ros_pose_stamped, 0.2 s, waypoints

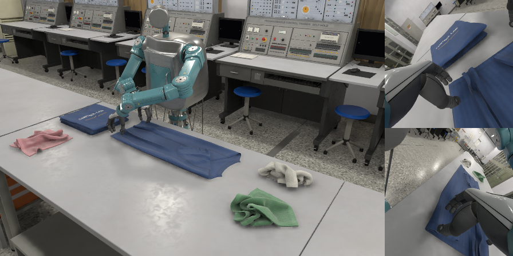R 348 101 840, 0 2 -100, -7 100 2, 44, tips 15 17 125, 21 76 125, 4 76 125. L 546 123 839, 1 -3 -100, -24 97 -3, 44, tips 15 -18 124, 21 -76 125, 4 -77 125. Base. Camera 1377 1540 1598, -64 -64 -42, -71 70 0
right_pose: {position: {x: 0.3478, y: 0.1009, z: 0.8396}, orientation: {x: 0.038, y: -0.999, z: -0.012, w: 0.000}}
right_gripper: {position: 0.0438}
right_thumb: {thumb_x: 0.0149, thumb_y: 0.0173, thumb_z: 0.1246}
right_index: {index_x: 0.0211, index_y: 0.0760, index_z: 0.1255}
right_middle: {middle_x: 0.0042, middle_y: 0.0763, middle_z: 0.1252}
left_pose: {position: {x: 0.5459, y: 0.1229, z: 0.8394}, orientation: {x: -0.123, y: 0.992, z: -0.014, w: 0.002}}
left_gripper: {position: 0.0438}
left_thumb: {thumb_x: 0.0153, thumb_y: -0.0177, thumb_z: 0.1240}
left_index: {index_x: 0.0208, index_y: -0.0765, index_z: 0.1252}
left_middle: {middle_x: 0.0043, middle_y: -0.0765, middle_z: 0.1252}
base: {forward: 0.0000, left: 0.0000, turn_left: 0.000}

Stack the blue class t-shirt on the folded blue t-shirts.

right_pose: {position: {x: 0.3469, y: 0.1014, z: 0.8276}, orientation: {x: 0.039, y: -0.999, z: -0.011, w: 0.000}}
right_gripper: {position: 0.0441}
right_thumb: {thumb_x: 0.0148, thumb_y: 0.0170, thumb_z: 0.1246}
right_index: {index_x: 0.0210, index_y: 0.0762, index_z: 0.1258}
right_middle: {middle_x: 0.0042, middle_y: 0.0766, middle_z: 0.1257}
left_pose: {position: {x: 0.5455, y: 0.1220, z: 0.8274}, orientation: {x: -0.122, y: 0.992, z: -0.014, w: 0.002}}
left_gripper: {position: 0.0436}
left_thumb: {thumb_x: 0.0154, thumb_y: -0.0176, thumb_z: 0.1240}
left_index: {index_x: 0.0208, index_y: -0.0769, index_z: 0.1252}
left_middle: {middle_x: 0.0043, middle_y: -0.0759, middle_z: 0.1251}
base: {forward: 0.0000, left: 0.0001, turn_left: 0.000}
